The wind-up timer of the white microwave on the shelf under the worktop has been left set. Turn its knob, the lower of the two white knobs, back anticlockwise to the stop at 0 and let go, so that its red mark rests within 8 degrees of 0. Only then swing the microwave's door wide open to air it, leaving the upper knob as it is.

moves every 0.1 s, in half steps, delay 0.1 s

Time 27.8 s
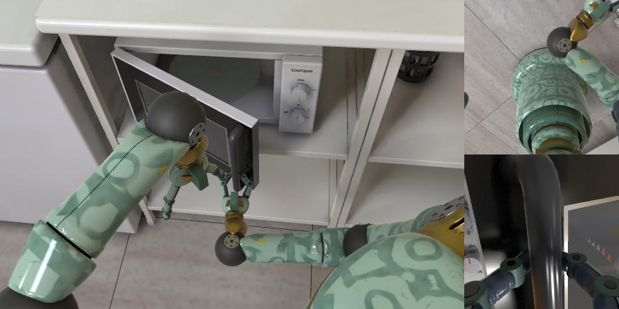C556 R493710376506505600400500506005t500492597i500508597e554703331 L481644328500600500579500562083t500550596i500451597e449612275

R496498494
hold
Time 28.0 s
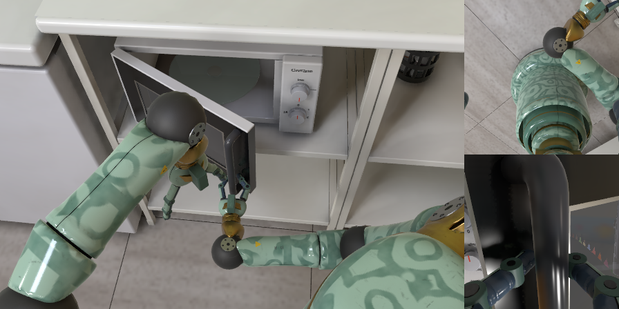C556 R492710375507505600400500507005t500492597i500508597e552703330 L481644328500600500579500562083t500550596i500451597e449612275

hold
hold
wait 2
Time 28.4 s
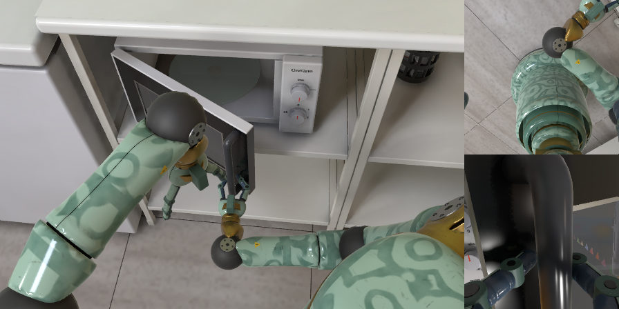C556 R492710375507505600400500507005t500492597i500508597e552703330 L481644328500600500579500562083t500550596i500451597e449612275

hold
hold
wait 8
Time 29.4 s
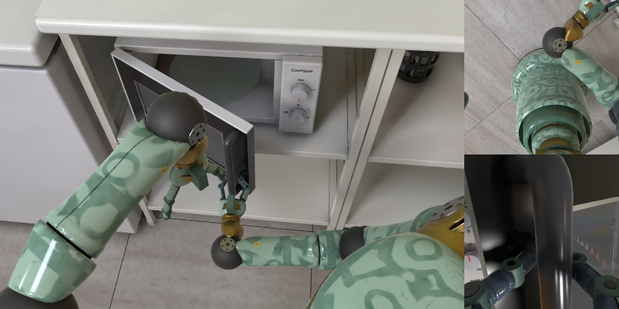C556 R492710375507505600400500507005t500492597i500508597e552703330 L481644328500600500579500562083t500550596i500451597e449612275

hold
hold
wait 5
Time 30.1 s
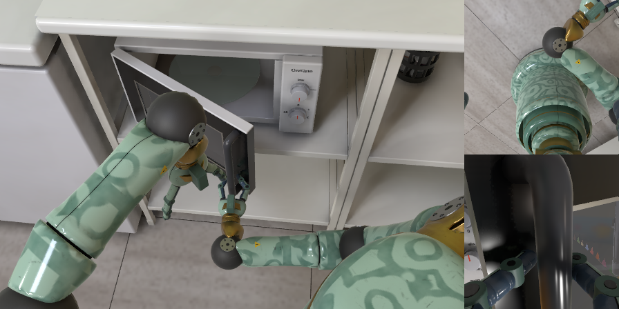C556 R492710375507505600400500507005t500492597i500508597e552703330 L481644328500600500579500562083t500550596i500451597e449612275

hold
hold
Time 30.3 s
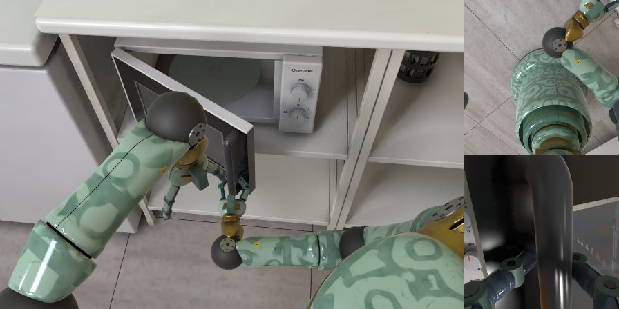C556 R492710375507505600400500507005t500492597i500508597e552703330 L481644328500600500579500562083t500550596i500451597e449612275

hold
hold
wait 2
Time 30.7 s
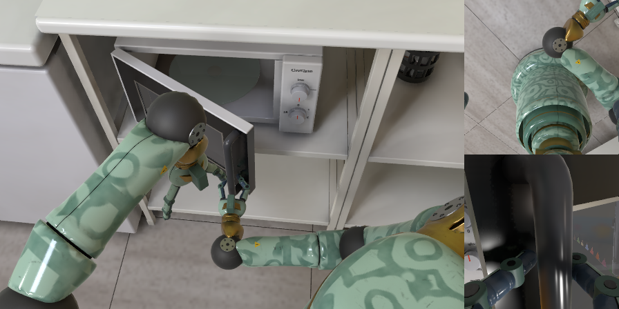C556 R492710375507505600400500507005t500492597i500508597e552703330 L481644328500600500579500562083t500550596i500451597e449612275

hold
hold
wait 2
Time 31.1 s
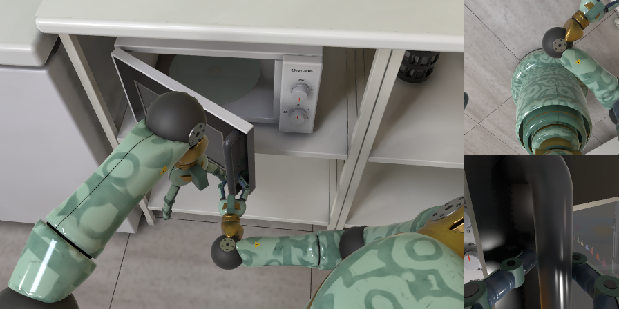C556 R492710375507505600400500507005t500492597i500508597e552703330 L481644328500600500579500562083t500550596i500451597e449612275

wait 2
R500498496t500494500i500506500
R499498493t500486500i500514500
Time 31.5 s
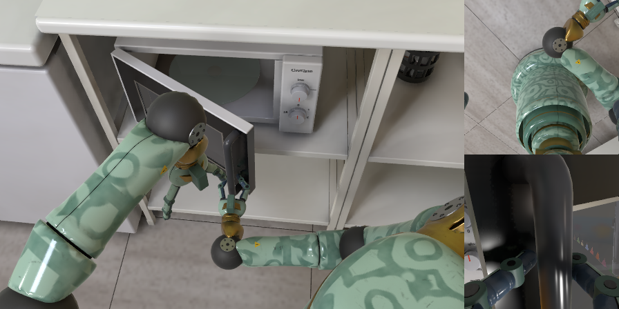C556 R492710375507505600400500507006t500492597i500508597e552703330 L481644328500600500579500562083t500550596i500451597e449612275

R498498490t500487500
R498498490
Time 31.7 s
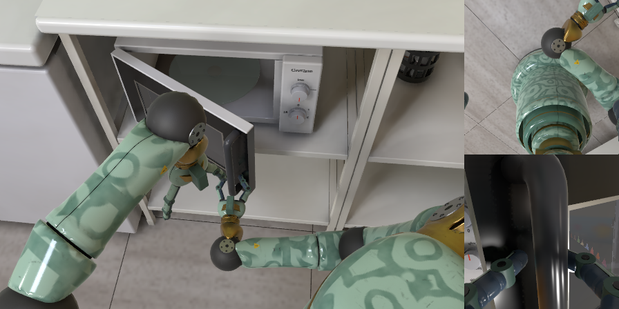C556 R492710374507505600400500507022t500483597i500516597e552703330 L481644328500600500579500562083t500550596i500451597e449612275

R495498487
R495498482
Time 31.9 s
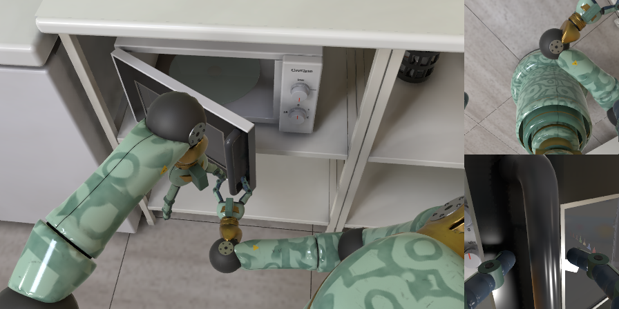C556 R491710373507505600400500507032t500478597i500521597e551703329 L481644328500600500579500562083t500550596i500451597e449612275

R495498472
R501498463500496500500
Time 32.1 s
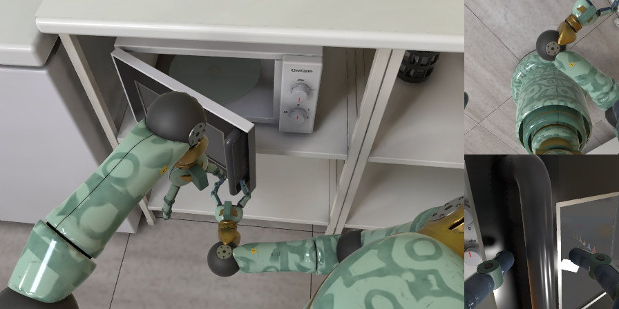C556 R490710370507505600400500507033t500478597i500522597e550703327 L481644328500600500579500562083t500550596i500451597e449612275

R518498464496476500500
R541498477490452498500
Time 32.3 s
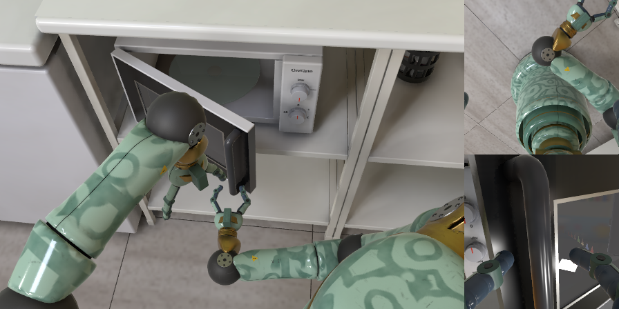C556 R490710367503506600400500503033t500478597i500522597e551704327 L481644328500600500579500562083t500550596i500451597e449612275

R569500503487438494500e647502554
R585500530487434494500e668470579
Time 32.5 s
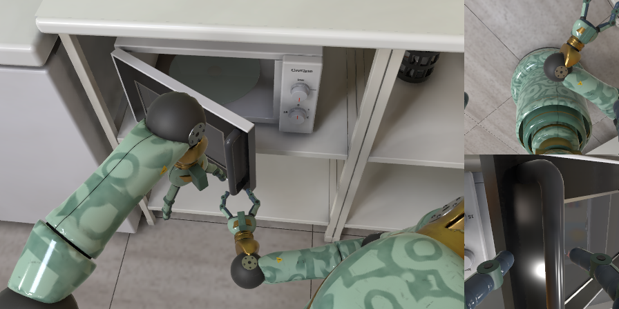C556 R496710365483511598402501483033t500478597i500522597e562706328 L481644328500600500579500562083t500550596i500451597e449612275

R579500545488432492500e661436587
R562500552489432491500e636410587
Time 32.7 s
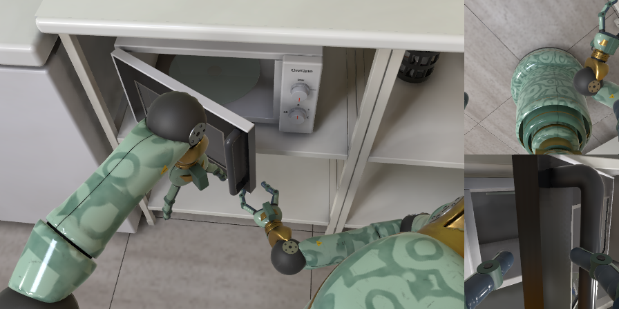C556 R504711369459516590409502458033t500478597i500522597e580703336 L481644328500600500579500562083t500550596i500451597e449612275

R540500562490432489500
R520500573492434488500
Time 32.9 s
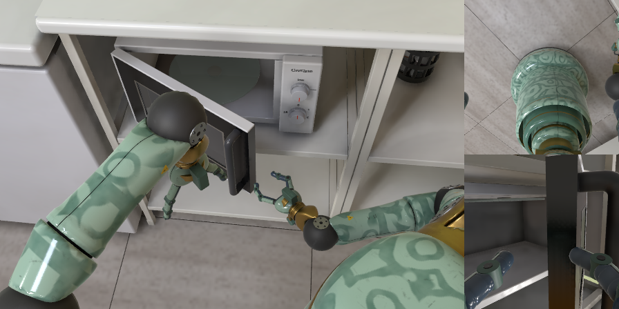C556 R510711375439521576423503437033t500477597i500522597e595694345 L481644329500600500579500562083t500550596i500451597e449612275

R499500574494444489500
R485500566496456489500
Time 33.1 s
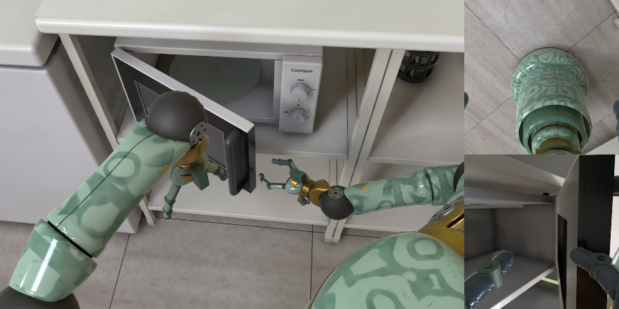C556 R510712385421527556443505418033t500477597i500522597e604680355 L481644329500600500579500562083t500550596i500451597e449612275

R477496546498468495500
R474496523499480497500
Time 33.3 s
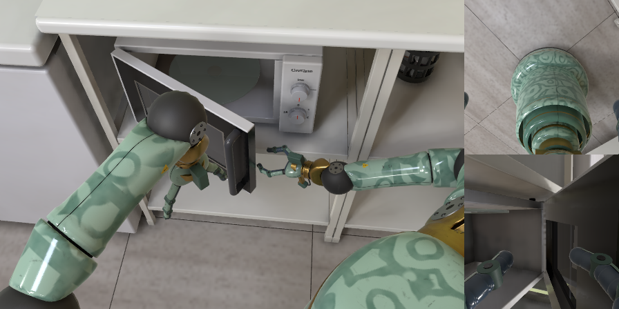C556 R509711389417530547452505412033t500477597i500522597e603678357 L481644329500600500579500562083t500550596i500451597e449612275

R473498492
R473498468
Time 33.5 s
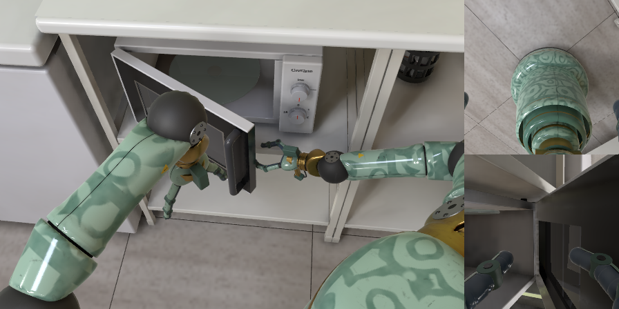C556 R506711391415530542457505410033t500477597i500522597e601677359 L481644329500600500579500562083t500550596i500451597e449612275

R472498456
R468498450
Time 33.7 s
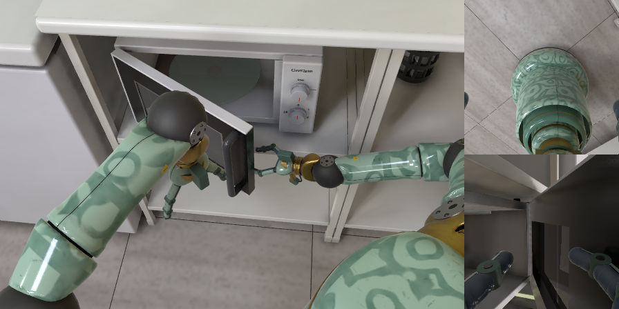C556 R503711387415531542458505410033t500477597i500522597e599677360 L481644329500600500579500562083t500550596i500451597e449612275

R465498447
R458498443i500501500
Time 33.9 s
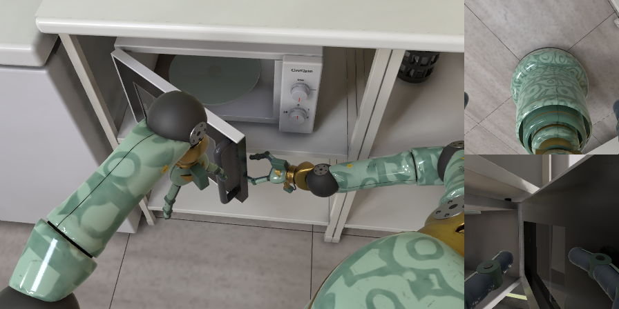C556 R499711382414530542458505410033t500477597i500522597e597679360 L481644329500600500579500562083t500550596i500451597e449612275

R450500440
R445498437e444528497
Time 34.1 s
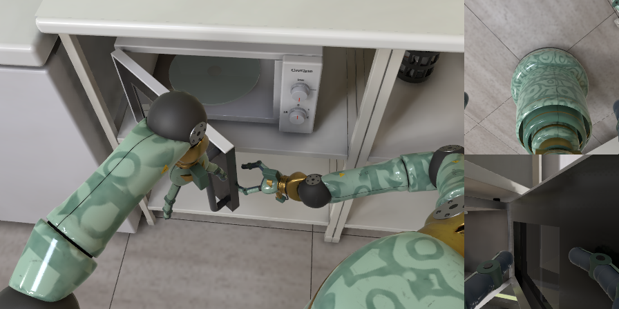C556 R494711376415530542457505410033t500477597i500522597e593682359 L481644329500600500579500562083t500550596i500451597e449612275

R439498437
R432498436
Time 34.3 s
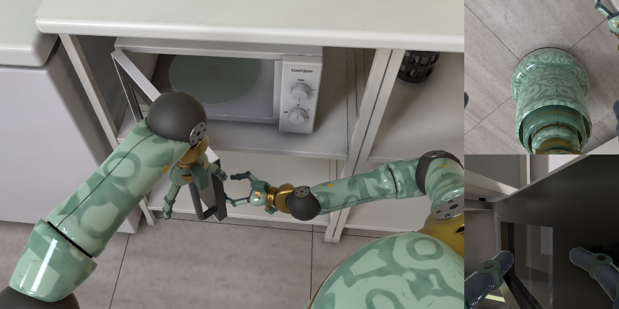C556 R488711369414530542457505410033t500477597i500522597e588685359 L481644329500600500579500562083t500550596i500451597e449612275

R426498440
R422498445
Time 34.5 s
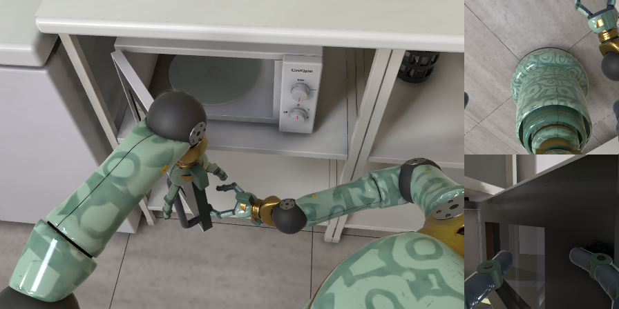C556 R480711362415530542457505410034t500477597i500522597e580689357 L481644329500600500579500562083t500550596i500451597e449612275

R420498448
R420498454
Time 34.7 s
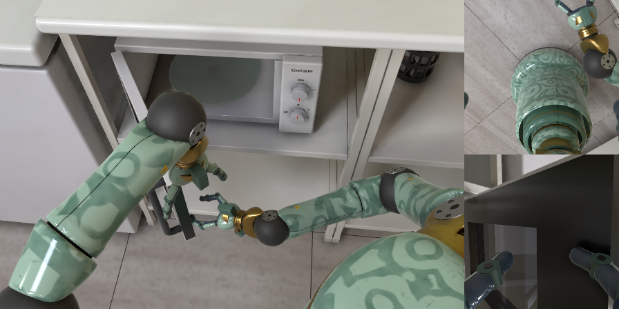C556 R469711355415530542457505410034t500477597i500522597e567693353 L481644328500600500579500562083t500550596i500451597e449612275

R419498461e411500473
R419498465
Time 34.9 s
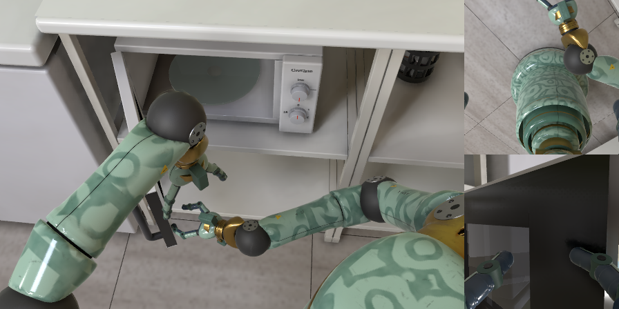C556 R462711352415530542457505410034t500477597i500522597e562694351 L481644328500600500579500562083t500550596i500451597e449612275

R422496473
R427498478
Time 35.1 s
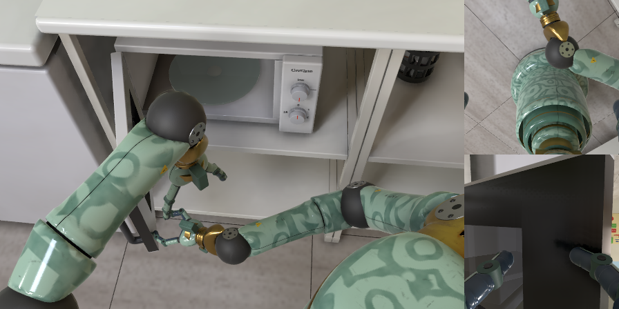C556 R453711349415530542457505410034t500477597i500522597e553693348 L481644328500600500579500562083t500550596i500451597e449612275

R437498484
R446498488
